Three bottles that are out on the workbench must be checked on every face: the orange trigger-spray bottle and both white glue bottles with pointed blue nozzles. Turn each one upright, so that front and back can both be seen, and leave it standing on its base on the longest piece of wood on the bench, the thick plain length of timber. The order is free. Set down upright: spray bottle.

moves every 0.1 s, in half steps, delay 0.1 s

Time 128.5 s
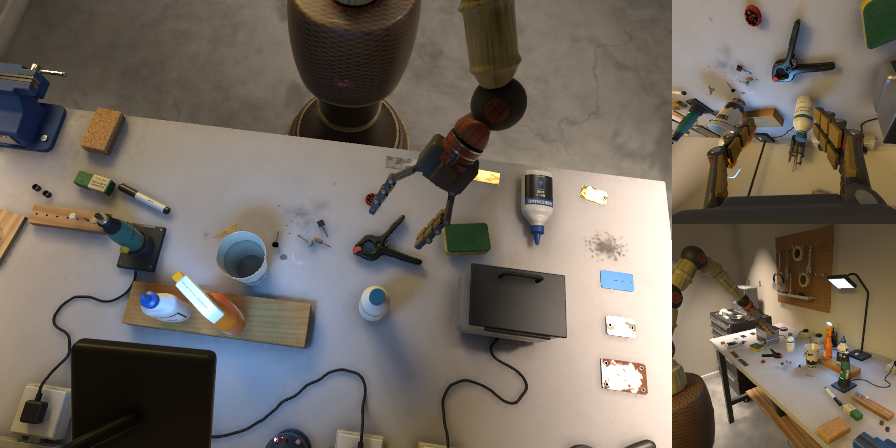C570 R532704325454579459584523451094e533588434

R609510532531492480500
R610510531532492479500
R609510529532492479500
R609512529532492479500
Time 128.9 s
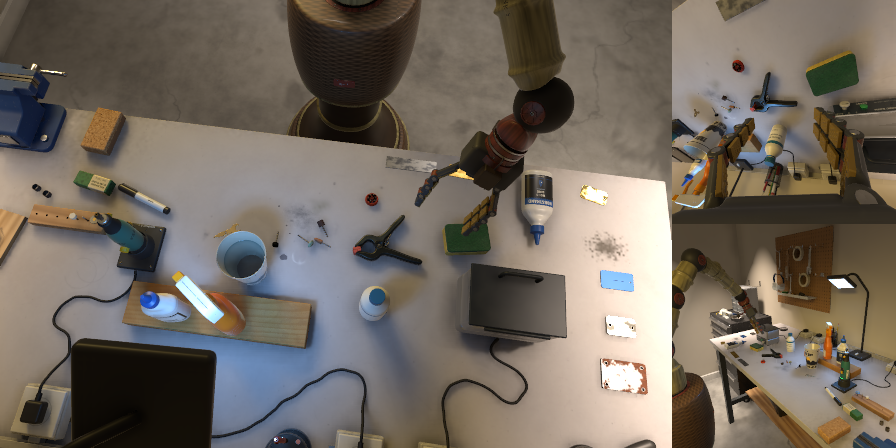C570 R555707332468592476590522462094e539591431

R608512528532492479500
R608512528532490479500
R606510527532490479500
R603512527535492479500
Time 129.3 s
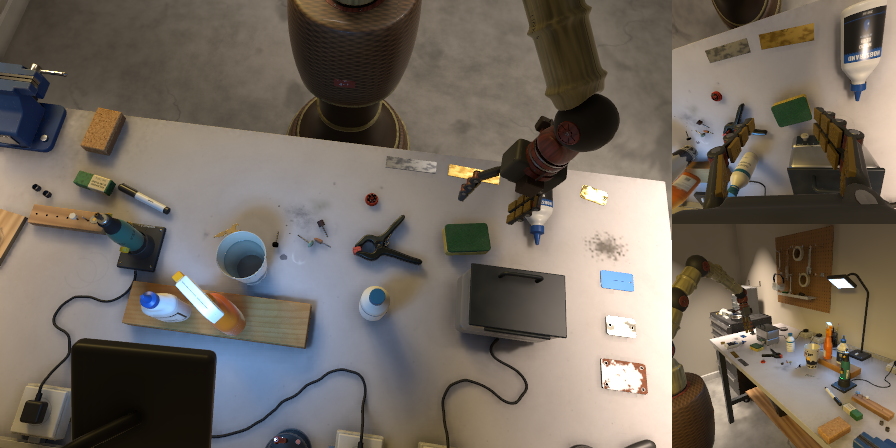C570 R577710337482598497595516473094e546598425

R598514524534492477500
R592514524532492479500
R582512522531492480500
R571514520528492480500
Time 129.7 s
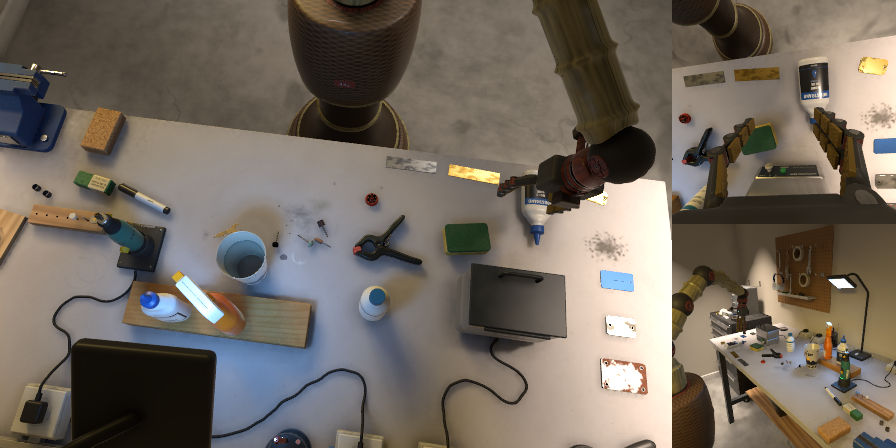C570 R598713342495598520598509482094e554611416

R554520517523494483500
R538520515517496489500
R520510511
R506502506503500497500
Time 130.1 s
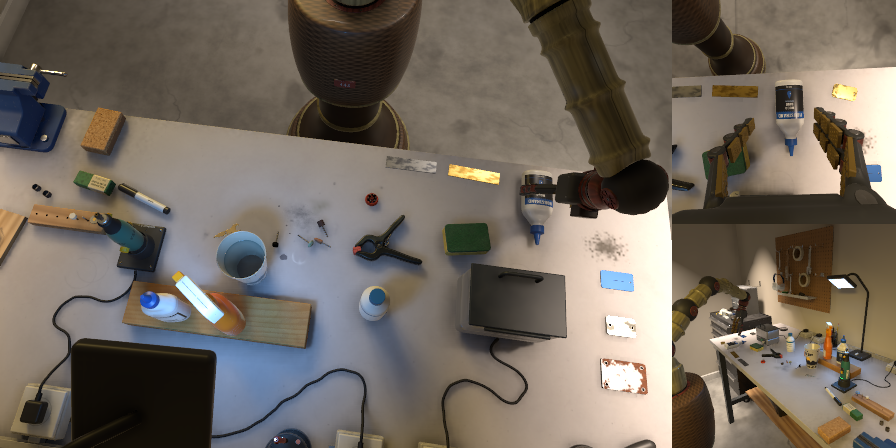C570 R611718345504593536599501487094e558624409

hold
hold
R500520506
R503544511
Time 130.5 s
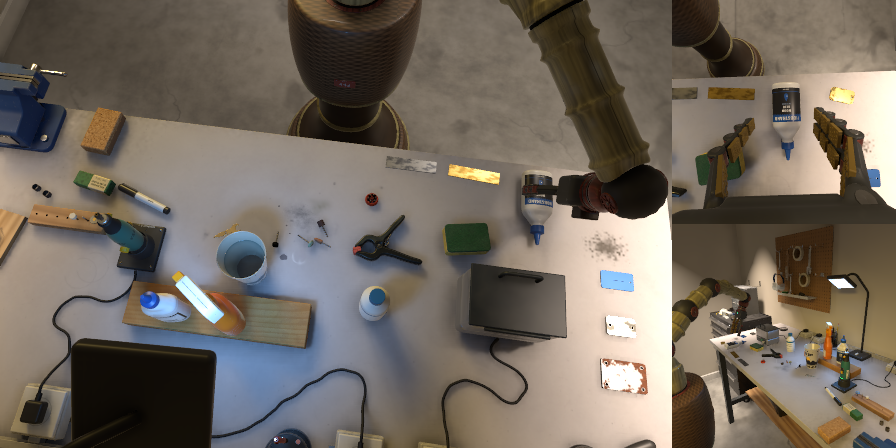C570 R612718346505592538599500487094e559625408

R503560517
R501556516499500499500
R499552516
R499542513499500499463
